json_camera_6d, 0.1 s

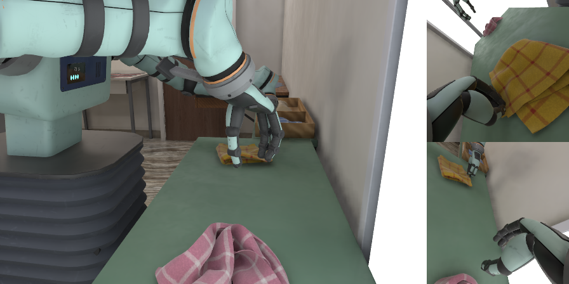R 55 19 465, 1 96 29, 80 -18 57, 39, tips 13 14 105, 18 65 105, 4 65 105. L 150 16 919, 2 96 29, -10 -29 95, 0, tips 13 -38 100, 17 -46 103, 3 -49 103. Base. Camera 297, -1 -96 -29
{"right": {"position": [0.055, 0.019, 0.465], "rotation": [-0.598, -0.228, 0.768, 0.801, -0.178, 0.571], "gripper": 0.039, "thumb": [0.013, 0.014, 0.105], "index": [0.018, 0.065, 0.105], "middle": [0.004, 0.065, 0.105]}, "left": {"position": [0.150, 0.016, 0.919], "rotation": [-0.994, 0.046, -0.095, -0.104, -0.289, 0.952], "gripper": 0.000, "thumb": [0.013, -0.038, 0.100], "index": [0.017, -0.046, 0.103], "middle": [0.003, -0.049, 0.103]}, "base": [0.000, 0.000, 0.000]}

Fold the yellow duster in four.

{"right": {"position": [0.055, 0.020, 0.465], "rotation": [-0.598, -0.228, 0.768, 0.801, -0.179, 0.571], "gripper": 0.039, "thumb": [0.012, 0.013, 0.105], "index": [0.018, 0.065, 0.105], "middle": [0.004, 0.066, 0.105]}, "left": {"position": [0.150, 0.016, 0.919], "rotation": [-0.994, 0.045, -0.095, -0.104, -0.289, 0.952], "gripper": 0.018, "thumb": [0.013, -0.024, 0.105], "index": [0.018, -0.056, 0.106], "middle": [0.003, -0.055, 0.105]}, "base": [0.000, 0.000, 0.000]}
